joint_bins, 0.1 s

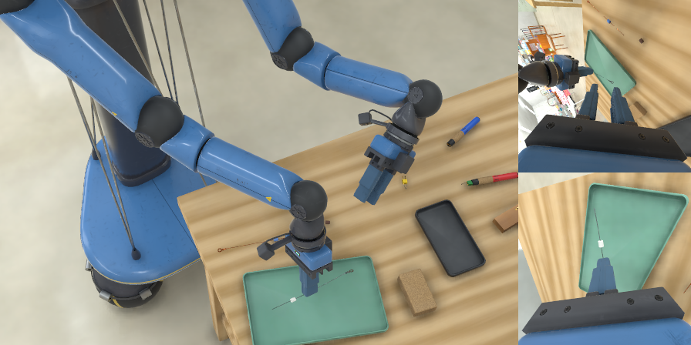R joints -29 46 45 -19 -77 -58, 689 44 77, 37 -15 -92, -93 -2 -37, 0. L joints 21 25 85 53 -102 -7, 609 232 158, 29 -73 -63, 14 68 -72, 26. Torso joints 677. Camera 1120 -349 1488, -43 27 -86, 53 85 0

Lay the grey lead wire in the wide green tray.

128 128 126 128 129 129 1 128 128 127 128 129 127 70 130
